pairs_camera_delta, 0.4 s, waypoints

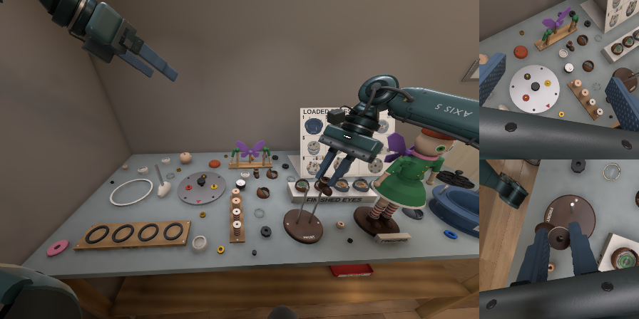R 216 47 398, -36 88 30, -54 -46 71, 22. L -183 -196 357, 52 26 82, 73 37 -58, 110. Base. Camera 1199, 0 -84 -54

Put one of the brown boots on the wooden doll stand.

R: position x=+0 y=+8 z=+4 grip=-22 | base forward=+0 left=+0 turn_left=+0.0
